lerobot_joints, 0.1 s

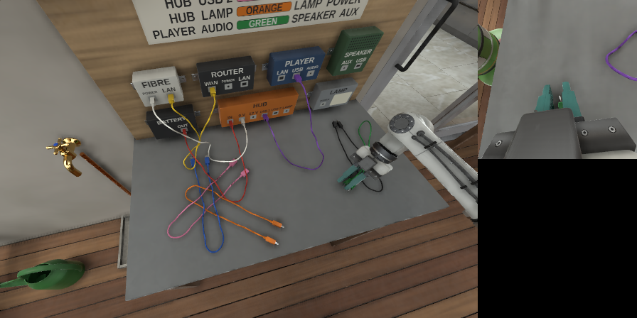R joints 85 52 -89 91 85 -98 -98, 695 -227 34, -16 52 -84, 96 28 0, 20. Torso joints 495. Base. Head -14 57. Camera 510 178 602, 53 -13 -84, -24 -97 0
{"j1.pos": 85.1, "j2.pos": 52.2, "j3.pos": -88.6, "j4.pos": 91.4, "j5.pos": 84.9, "j6.pos": -97.9, "j7.pos": -98.3, "grip.pos": 21, "t1.pos": 494.5, "forward.pos": 0.0, "left.pos": 0.0, "turn_left.pos": 0.0, "pan.pos": -14.0, "tilt.pos": 57.0}

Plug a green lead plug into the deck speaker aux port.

{"j1.pos": 84.4, "j2.pos": 51.5, "j3.pos": -88.9, "j4.pos": 89.2, "j5.pos": 84.0, "j6.pos": -97.0, "j7.pos": -100.0, "grip.pos": 21, "t1.pos": 494.5, "forward.pos": -0.1, "left.pos": 0.0, "turn_left.pos": 0.0, "pan.pos": -14.0, "tilt.pos": 57.0}
